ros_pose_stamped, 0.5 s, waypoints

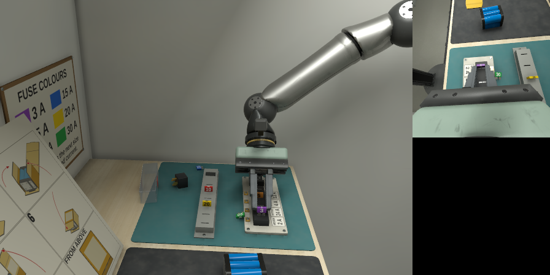R 530 -108 38, -1 71 -71, 100 1 0, 18. Camera 603 585 464, 6 -93 -37, -100 -7 1
pose: {position: {x: 0.5300, y: -0.1084, z: 0.0383}, orientation: {x: -0.650, y: -0.656, z: -0.270, w: 0.273}}
gripper: {position: 0.0178}

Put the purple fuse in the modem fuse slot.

pose: {position: {x: 0.5303, y: -0.1079, z: 0.0337}, orientation: {x: -0.650, y: -0.656, z: -0.269, w: 0.273}}
gripper: {position: 0.0088}
